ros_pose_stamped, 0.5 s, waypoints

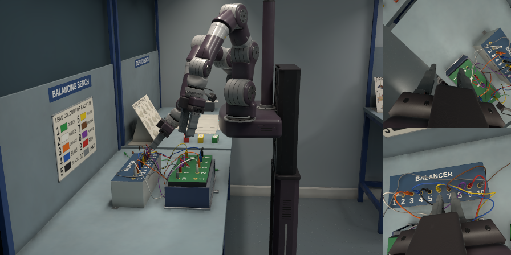R 430 133 192, 62 3 -78, 4 -100 -1, 19. L 247 445 338, 21 14 -97, 58 -82 1, 50. Base. Camera 72 1825 696, 11 -96 -24, -99 -11 -2
right_pose: {position: {x: 0.4300, y: 0.1326, z: 0.1921}, orientation: {x: -0.944, y: -0.017, z: -0.328, w: 0.013}}
right_gripper: {position: 0.0192}
left_pose: {position: {x: 0.2473, y: 0.4450, z: 0.3382}, orientation: {x: -0.945, y: -0.301, z: -0.123, w: 0.033}}
left_gripper: {position: 0.0502}
base: {forward: 0.0000, left: 0.0000, turn_left: 0.000}

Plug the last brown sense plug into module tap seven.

right_pose: {position: {x: 0.4612, y: 0.0778, z: 0.2637}, orientation: {x: -0.895, y: 0.255, z: -0.358, w: 0.080}}
left_pose: {position: {x: 0.2462, y: 0.4446, z: 0.3386}, orientation: {x: -0.945, y: -0.301, z: -0.124, w: 0.033}}
base: {forward: 0.0001, left: 0.0001, turn_left: 0.000}
